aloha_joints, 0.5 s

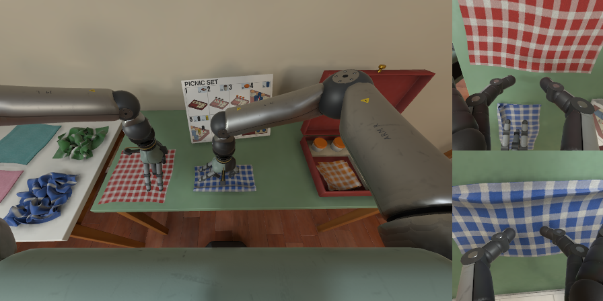R joints 90 7 -114 97 -65 -3 87, 451 10 28, 1 0 -100, -4 100 0, 35, tips 0 -27 145, 23 103 129, 0 25 146, -23 103 129. L joints 104 48 -123 114 -66 0 -27, 464 267 82, -1 1 -100, 100 1 -1, 35, tips 0 27 145, 23 -102 129, 0 -25 147, -23 -102 129. Torso joints 772. Base. Head 0 54. Camera 128 2 668, 58 0 -81, 0 -100 0
[1.813, 0.842, -2.146, 1.984, -1.155, -0.007, -0.471, 0.28, 0.000, 0.027, 0.145, 0.023, -0.102, 0.129, 0.000, -0.025, 0.147, -0.023, -0.102, 0.129, 1.579, 0.120, -1.997, 1.692, -1.142, -0.059, 1.520, 0.28, 0.000, -0.027, 0.145, 0.023, 0.103, 0.129, 0.000, 0.025, 0.146, -0.023, 0.103, 0.129, 0.772, 0.000, 0.000, 0.000, -0.001, 0.948]

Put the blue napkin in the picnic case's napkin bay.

[1.812, 0.840, -2.146, 1.981, -1.155, -0.005, -0.473, 0.28, 0.000, 0.028, 0.145, 0.023, -0.103, 0.129, 0.000, -0.026, 0.147, -0.023, -0.103, 0.129, 1.555, 0.113, -2.009, 1.668, -1.127, -0.075, 1.504, 0.27, 0.000, -0.025, 0.145, 0.023, 0.102, 0.129, 0.000, 0.024, 0.146, -0.023, 0.103, 0.129, 0.772, 0.000, 0.000, 0.000, -0.001, 0.948]
